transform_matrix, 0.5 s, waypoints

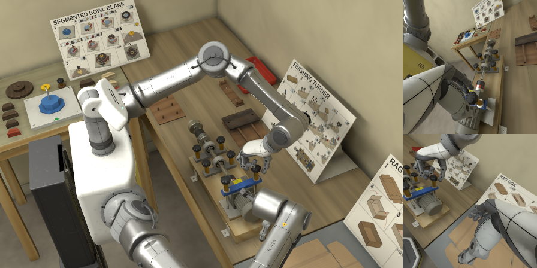R 477 -264 247, -22 12 -97, 89 43 -14, 89, tips 10 -2 134, 25 104 136, 6 104 135, -12 104 131. L 518 15 212, 1 1 -100, 76 -65 0, 41, tips 14 -22 134, 25 -79 136, 7 -79 135, -11 -43 71. Base. Camera 127 -1173 1492, 14 73 -66, 96 -26 -9
right matrix: -0.403 0.889 -0.216 0.477 0.893 0.434 0.121 -0.264 0.202 -0.144 -0.969 0.247; gripper: 0.089; thumb: 0.010 -0.002 0.134; index: 0.025 0.104 0.136; middle: 0.006 0.104 0.135; ring: -0.012 0.104 0.131
left matrix: 0.649 0.760 0.005 0.518 0.760 -0.649 0.006 0.015 0.008 0.000 -1.000 0.212; gripper: 0.041; thumb: 0.014 -0.022 0.134; index: 0.025 -0.079 0.136; middle: 0.007 -0.079 0.135; ring: -0.011 -0.043 0.071
base: 0.000 0.000 0.000

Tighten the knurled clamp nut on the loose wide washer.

right matrix: -0.403 0.889 -0.216 0.477 0.893 0.434 0.122 -0.264 0.202 -0.144 -0.969 0.247; middle: 0.006 0.105 0.135; ring: -0.012 0.105 0.131
left matrix: -0.338 0.941 0.004 0.518 0.941 0.338 0.002 0.015 0.001 0.004 -1.000 0.212; index: 0.025 -0.080 0.136; middle: 0.007 -0.080 0.136
